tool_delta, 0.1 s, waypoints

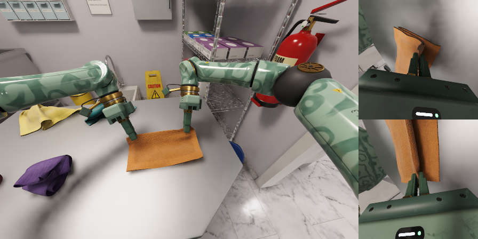R 27 325 309, -7 82 -57, -17 55 82, 6. L -161 324 274, 37 85 -37, -18 46 87, 4. Base. Head -10 42. Camera 1216, 0 67 74, 100 0 0

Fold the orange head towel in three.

R499507505502500500499 L502508506503499500496 B500500500 E501499
